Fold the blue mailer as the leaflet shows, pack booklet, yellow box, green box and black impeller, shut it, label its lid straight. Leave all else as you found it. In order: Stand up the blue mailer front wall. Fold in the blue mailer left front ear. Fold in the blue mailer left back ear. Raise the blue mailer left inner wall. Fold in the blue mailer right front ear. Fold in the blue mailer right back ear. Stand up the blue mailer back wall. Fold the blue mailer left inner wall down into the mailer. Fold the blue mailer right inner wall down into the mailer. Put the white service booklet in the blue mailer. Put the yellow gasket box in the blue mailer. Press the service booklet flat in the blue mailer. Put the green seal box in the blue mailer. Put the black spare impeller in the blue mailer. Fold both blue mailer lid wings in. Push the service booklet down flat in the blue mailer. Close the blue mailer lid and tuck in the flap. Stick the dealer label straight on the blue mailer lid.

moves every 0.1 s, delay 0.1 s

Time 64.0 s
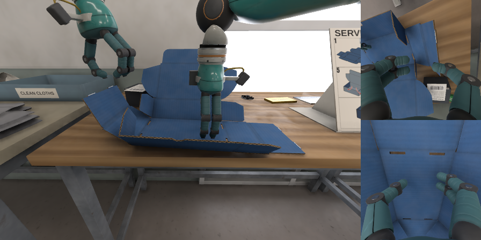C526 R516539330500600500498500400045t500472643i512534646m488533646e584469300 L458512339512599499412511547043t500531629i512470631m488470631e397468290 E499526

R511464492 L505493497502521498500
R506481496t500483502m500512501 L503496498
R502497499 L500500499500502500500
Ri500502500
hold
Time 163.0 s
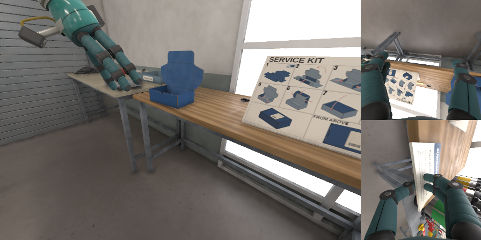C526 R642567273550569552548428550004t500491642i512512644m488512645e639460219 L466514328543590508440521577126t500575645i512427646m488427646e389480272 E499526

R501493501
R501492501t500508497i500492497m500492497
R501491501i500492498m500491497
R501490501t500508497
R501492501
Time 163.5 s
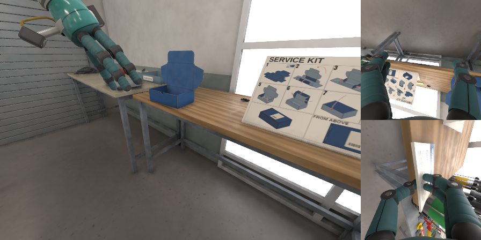C526 R642562273550569552548428550002t500492643i512511645m488511645e639456218 L466514328543590508440521577126t500575645i512427646m488427646e389480272 E499526

R501494501t500509496i500492497
Ri500491497m500491497
R500499500
hold
hold
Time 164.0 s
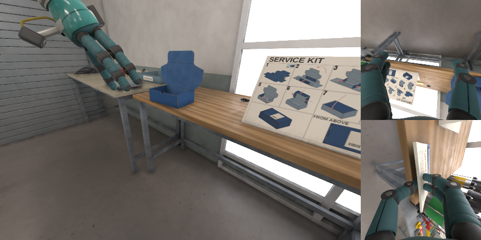C526 R642561273550569552548428550001t500492643i512510645m488511645e638454218 L466514328543590508440521577126t500575645i512427646m488427646e389480272 E499526

hold
R500497500 L498501500500500501500t500497501i500502501m500502501
R500494500 L495502501500501502500t500492503i500506502m500506502
R500490500499500501500 L492502502500502504500t500495500i500505500m500505500
R500486500 L489503502500503505500t500498501i500502501m500502501
R500484500499500501500t500509497i500491496 L488504502501504506500t500491502i500507502m500507502
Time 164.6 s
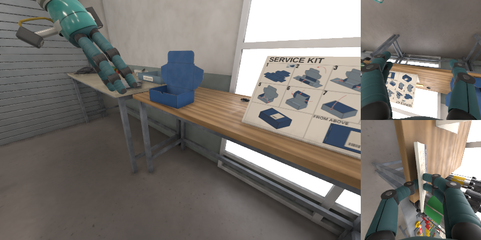C526 R643556273549570552548429551001t500493642i512510645m488510645e637449217 L462515328538592507441518579121t500570647i512432648m488432647e389479272 E499526

R500483500498500502500 L486505502501504507500t500498499i500503499m500503499
R501481502498500502500i500490495m500490496 L486505503500503507500t500499498i500501498m500501498
R503479503497500503500 L486505503500503506500t500498498i500502498m500502498
R505477504494500505500 L487505502500504506500t500498499i500502499m500502499
R506474506493500506500 L487504502500504507500t500494500i500504500m500505500
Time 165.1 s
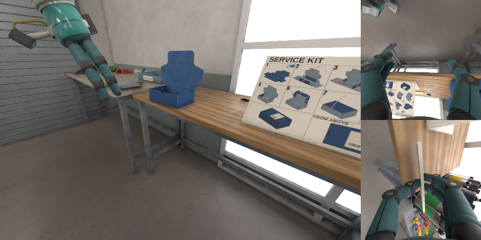C526 R644546274545576547552435555000t500493643i512510645m488511646e632436214 L455518330527596505445511583110t500564646i512436647m488436647e389477273 E499526

R503475505491498507500 L487504503500504507500t500497500i500505500m500505500
R499478503489496507500 L487505503499504506500t500493500i500505500m500505500
R492481501488493508500 L487505502499504506500t500498500i500505500m500505500
R487484499488491508500e473469515 L487505502500503506500t500495500i500505500m500505500
R489489499491492506500e475475519 L491503502500502505500t500494500i500505500m500505500
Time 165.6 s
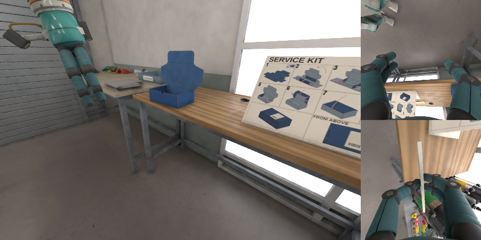C526 R641535275530589534553454571000t500493643i512510645m488510646e620419216 L447521331516599503450506586097t500558646i512443647m488444647e389475273 E499526

R492494499494495504500e480483519 L494502501500502503500t500498499i500505500m500505500
R494496498495496503500i500489495m500489495e480486520 L496501501500501502500t500499499i500504500
R495496499495496503500e478487522 L496501501500501502500t500499500
R496495499496497502500e483491516 L496501501500501502500t500497500
R495495500496497502500e492495504 L496502501500501502500i500503500m500504500
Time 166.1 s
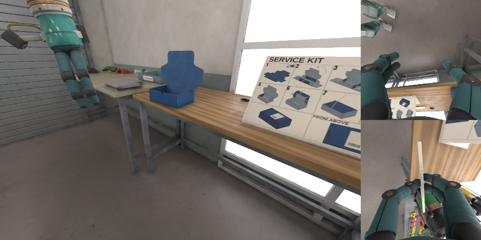C526 R638532275523593528550464579000t500493643i512510645m488510645e609411226 L445521331512599502452504588088t500554646i512448647m488448647e390475274 E499526

R494494499495495503500e508501483 L495501501500502502500i500503500
R491493497493493505500 L493503500499502503500t500497500i500503500
R488492497492492507500 L492502501499502504500t500487500i500510500m500509500
R486492497491491508500 L491504501499503505500t500496500i500503500m500503500
R485489498490489508500 L489505503499503505500t500498500
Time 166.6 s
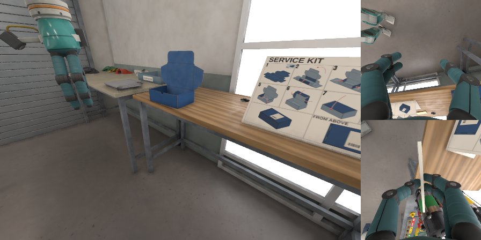C526 R632528274511598518542479588000t500493643i512510645m488510645e617415214 L441523332506600501455502589072t500545646i512456647m488456647e390474274 E499526

R486489498491490508500 L489504503499503505500t500499500i500503500m500503500
R490492499494493506500 L492503501500502504500t500501500i500499500m500499500
R495496499497496504500 L496501500500501502500
hold
R500499500499499500500
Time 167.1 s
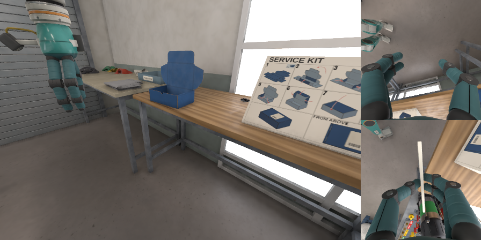C526 R627524273499600509532492594000t500493643i512510645m488510645e620418210 L437524333500600500458500591074t500547646i512455647m488455647e390474275 E499526

Lm500499500
R500500500500500500500
B502500498
B507502491
B515505482
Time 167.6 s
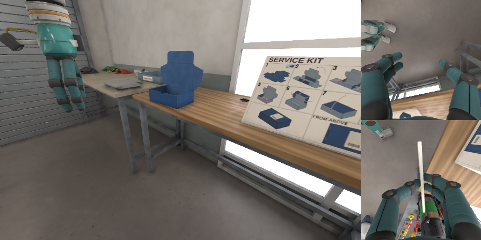C526 R627524273499600509532492594000t500493643i512510645m488510645e620418211 L437524333500600500458500591075t500547646i512454647m488454647e390474275 E499526

B523508472
L499502503 B530511463
B537513454
B544514445
B550516439
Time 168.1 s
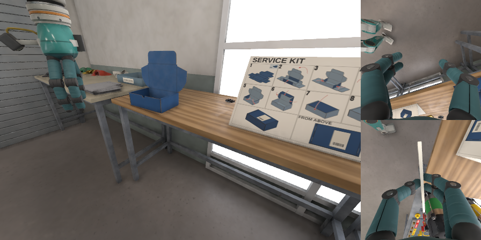C526 R628524273500600509532492594000t500493643i512510645m488510645e620418211 L437524333500600500458500591075t500547646i512454647m488454647e391474275 E499526

B555517433
B559518428
B562518424
B564519421
Rt500507498i500488495m500488495 B565519420
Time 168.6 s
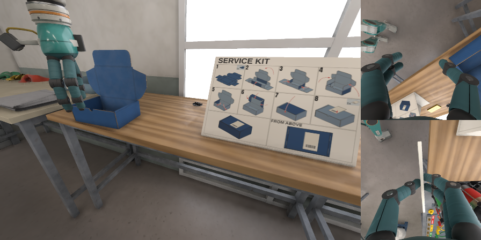C526 R628524273500600509532492594000t500493643i512510645m488510645e620418210 L437524333500600500458500591075t500547646i512454647m488454647e391474275 E499526

B567520418
B565519420
Rt500510496 B563519423
B561518425
B557517430
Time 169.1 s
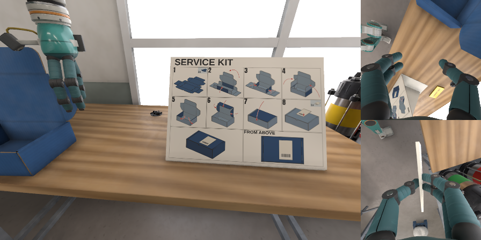C526 R628524273500600509532492594000t500492644i512509645m488509645e620418210 L437524333500600500458500591075t500547646i512454647m488454647e391474275 E499526

B553516435
B547515442
B542513448
B535511456
B527510466
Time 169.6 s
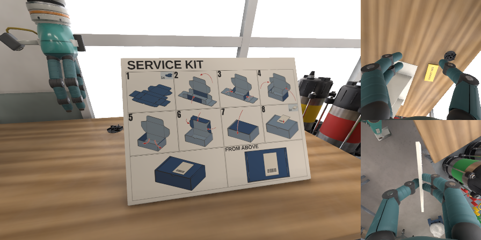C526 R628524273500600509532492594000t500492644i512509645m488509645e620418210 L437524333500600499458501591075t500547646i512454647m488454647e391474274 E499526

B520508475
B512505484
B505502493
hold
hold
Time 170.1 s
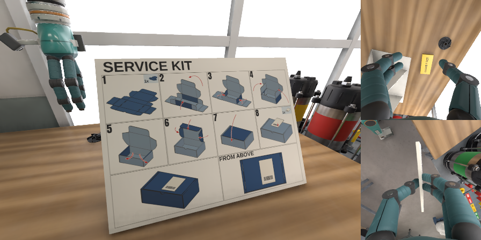C526 R627524273500600509532492594000t500492644i512509645m488509645e620418210 L437524333500600500458500591075t500547646i512454647m488454647e391474275 E499526

hold
Rt500511495
hold
hold
hold
L504502506
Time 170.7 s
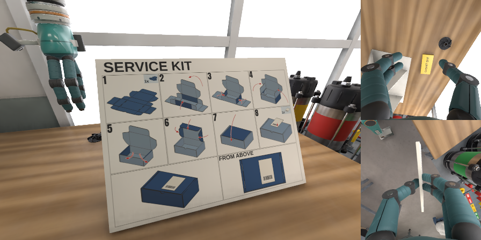C526 R627524273500600509532492594000t500492644i512509645m488509645e620418210 L437524333500600500458500591075t500547646i512454647m488454647e391474275 E499526

L510506513500501500500
L520511524
L528513533500502500500
L535512535
L536510531501502501500
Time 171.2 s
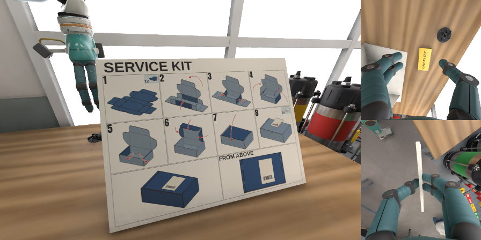C526 R627524273500600509532492594000t500492644i512509645m488509645e620418210 L447529344501600499460501592075t500547646i512454647m488454647e407476284 E499526

L529507521
L518504512
L509501506
hold
hold
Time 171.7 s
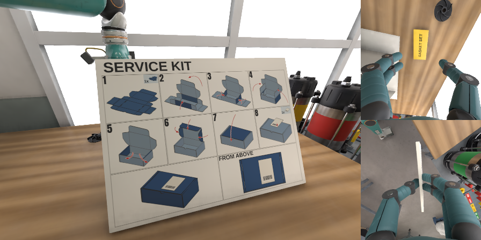C526 R627524273500600509532492594000t500492644i512509645m488509645e620418210 L458532353500600500461500592075t500547646i512454647m488454647e420476289 E499526

hold
hold
hold
L499500500
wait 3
R500504500499500500500t500512495i500490496m500491496 L500506499
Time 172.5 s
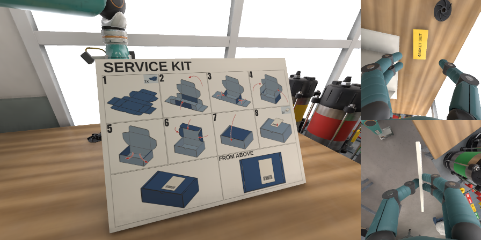C526 R627524273500600509532492594000t500492644i512509645m488509645e620418210 L458532353500600500461500592075t500547646i512454647m488454647e419476289 E499526

R500513500498500500500e502512504 L500518499498501500500e493513505
R500522500498500500500e499519506 L500529499e487524511
R499528500e495521507 L500532499498500500500e483530512
R500521501e493518501 L500517502e484523510
R500518499502500500500e493518498 L500512500502500500500e487521508
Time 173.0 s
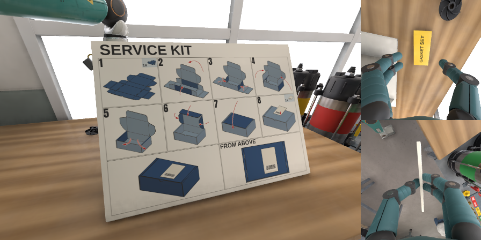C526 R627524274500600506532495595000t500492644i512509646m488509645e620417214 L458534353500600497462503592075t500547646i512454647m488454647e414477294 E499526

R500513499e492517494 L500507500502500500500e488519507
R500503501502500500500e494512491 L500498502502500500500e493508504
Re498505493 L500495501
hold
hold
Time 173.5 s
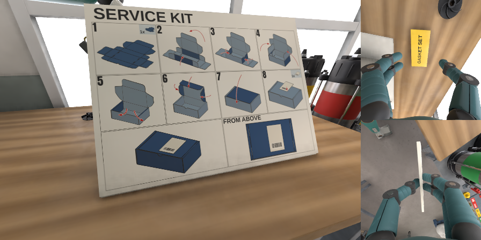C526 R627518275500600509532492594000t500492644i512509646m488509645e617413212 L457525354500600501462499592075t500547646i512454647m488454647e410472297 E499526

hold
L500507500
L500512499
L500520498
L500526498
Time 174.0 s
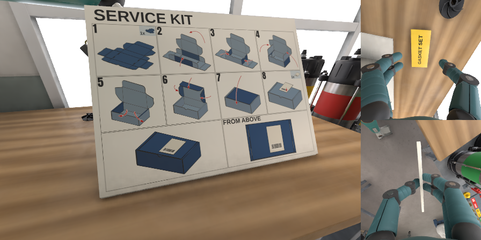C526 R627519275500600509532492594000t500492644i512509646m488509645e617413213 L458529354500600500462500592075t500547646i512454647m488454647e410475296 E499526

L500528499
L499526499
L500521499500500499500
L500516499
L500511500
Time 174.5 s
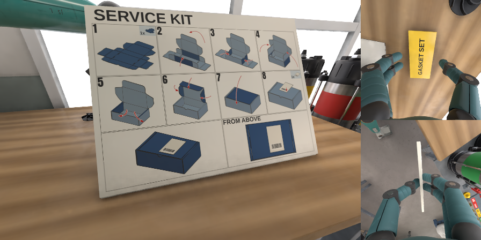C526 R627519275500600509532492594000t500492644i512509646m488509645e617413213 L458542354500600500462500592075t500547646i512454647m488454647e410481296 E499526

L500507500
hold
L500501500
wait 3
L500501500
Lt500498500i500502500m500502500
L500502500t500494500i500504500m500504500
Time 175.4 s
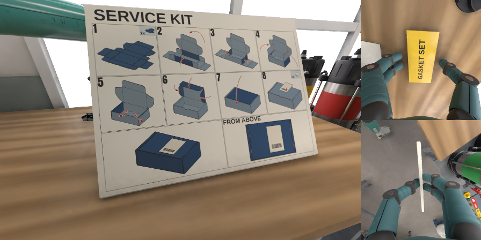C526 R627519275500600509532492594000t500492644i512509646m488509645e617413213 L458545354501600500462500592075t500547646i512454647m488454647e410482295 E499526

Lt500499500i500501500m500501500
Lt500495500i500505500m500504500
Lt500494500i500507500m500507500
Lt500492500i500508500
Lt500492500i500508500m500507500
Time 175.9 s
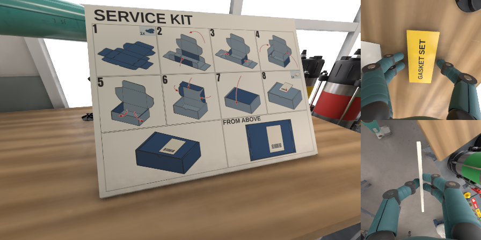C526 R627519275500600509532492594000t500492644i512509646m488509645e617413213 L458545354501600500462500592062t500540646i512460646m488460647e411482295 E499526

Lt500492499i500508500m500507500
Lt500493498i500508499m500508499
Lt500495499
Lt500494499i500507499m500507499
hold
